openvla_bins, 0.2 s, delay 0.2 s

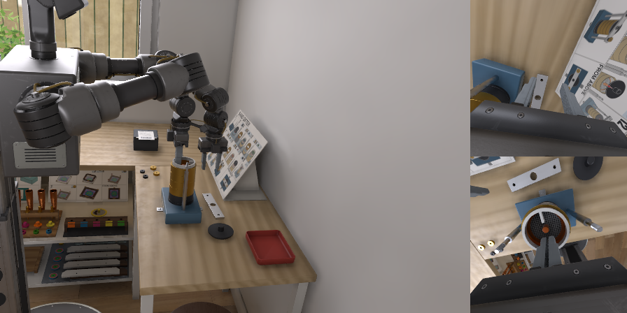R -205 13 1409, -12 91 39, 24 41 -88, 3. L -101 40 1601, -13 91 39, 93 -3 37, 48. Base. Camera 1556, 13 -91 -39

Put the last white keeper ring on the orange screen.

128 132 130 128 128 128 0 128 128 128 128 128 128 112 128 128 128
